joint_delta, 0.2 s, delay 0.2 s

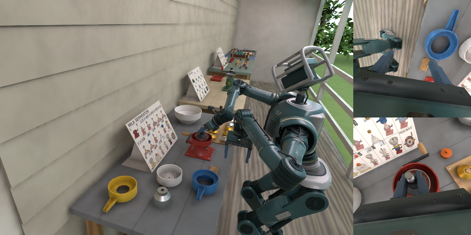R joints 104 6 -107 100 -122 89 112, 513 5 876, 69 -19 -70, -25 -97 2, 22. L joints 97 84 -74 139 108 -104 -31, 273 302 921, 1 -1 -100, 100 2 1, 85. Torso joints 261. Base. Camera 245 1236 1497, 30 -86 -40, -94 -35 4

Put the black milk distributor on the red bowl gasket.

R496500496501496498503488 B500500500
